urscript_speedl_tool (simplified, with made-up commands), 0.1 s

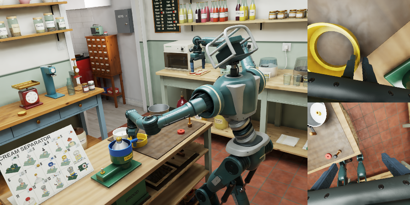R 287 472 1909, 0 100 0, 77 0 64, 110. L -201 826 1494, -1 100 0, -15 0 -99, 18. Base. Camera 870, -3 35 94, 100 10 0

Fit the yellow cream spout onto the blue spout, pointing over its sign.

right: speedl(in_tool([0.000, 0.000, 0.000, 0.00, 0.00, 0.00]), a=5)
right: rq_move(0)
left: speedl(in_tool([0.000, 0.000, 0.007, 0.00, 0.00, 0.00]), a=5)
left: rq_move(255)
set_base([0.000, 0.000, 0.00])
